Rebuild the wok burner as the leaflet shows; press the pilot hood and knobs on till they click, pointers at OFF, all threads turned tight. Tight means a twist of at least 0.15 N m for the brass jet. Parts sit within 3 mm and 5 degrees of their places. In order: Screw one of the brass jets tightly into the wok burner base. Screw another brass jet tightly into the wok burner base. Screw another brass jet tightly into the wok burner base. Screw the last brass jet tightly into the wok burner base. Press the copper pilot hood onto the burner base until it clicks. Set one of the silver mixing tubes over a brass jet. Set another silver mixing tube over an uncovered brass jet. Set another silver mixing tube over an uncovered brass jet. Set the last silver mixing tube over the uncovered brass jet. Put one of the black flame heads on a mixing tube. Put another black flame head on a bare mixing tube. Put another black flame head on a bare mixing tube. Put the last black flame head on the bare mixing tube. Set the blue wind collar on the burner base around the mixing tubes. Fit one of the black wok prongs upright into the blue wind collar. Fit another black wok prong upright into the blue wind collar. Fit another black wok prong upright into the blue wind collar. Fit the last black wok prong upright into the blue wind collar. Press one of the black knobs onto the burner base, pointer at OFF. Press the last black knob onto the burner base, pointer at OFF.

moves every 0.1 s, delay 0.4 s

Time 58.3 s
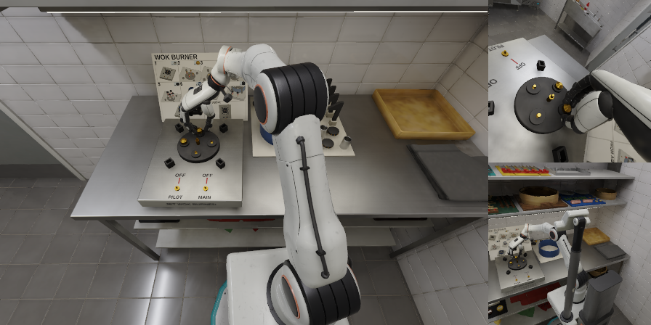C553 R457652408499600499400499494027t521544676i535595680m509590678r486557593l469555584e520555320

R510498459t506503500i500501500
R513499477t506508499
R515499503t501502500
R511500526
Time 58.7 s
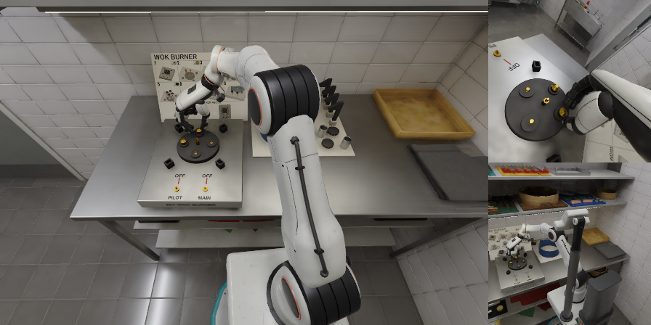C553 R453652404500600500400500494029t514538677i534588678m509588678r486557593l469555584e518556321

R504500542r500500501
R496500542
R486501525m500495498
R484499497i499494499m500499500
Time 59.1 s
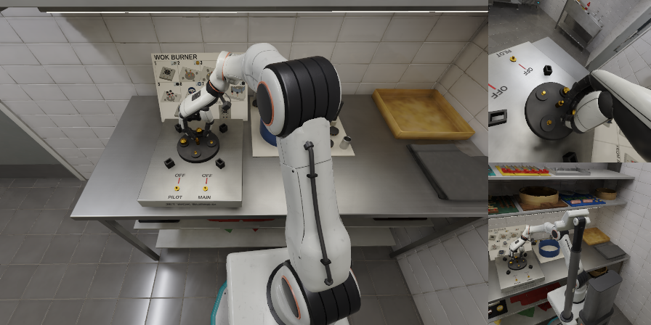C553 R458652399499600500400499494024t522545676i534589678m509591679r486557593l469555584e521549314

R491498468i500499500
R502497456m500501500
R510498458
R513499477t506508499
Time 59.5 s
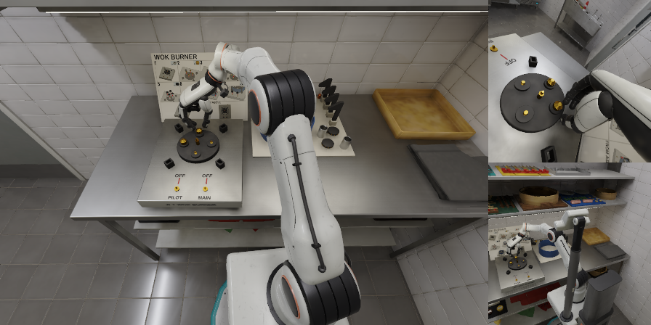C553 R454653411500600498400499494023t522545677i534589678m509588678r486557594l469555584e518560325

R515499502t501502499
R511500526
R504500542t499499500
R496501542m499494499
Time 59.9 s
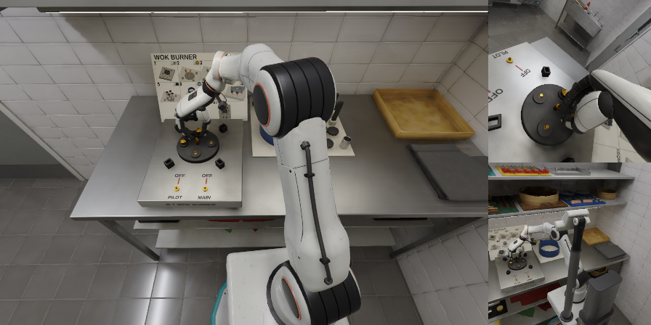C553 R455652396499600500400499494024t521544677i534588678m509589678r486557594l469555584e520550314

R486501526m499494499
R484499498i499494499m500499500
R491498468i500499500
R502497455
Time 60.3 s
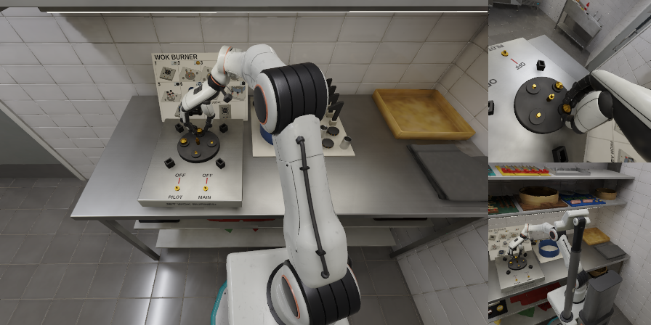C553 R457652408499600499400499494027t521545676i535595679m509591678r486557594l469555584e520555320

R510498458t505503500
R512499477t506508499
R515500503t502502500
R512500526
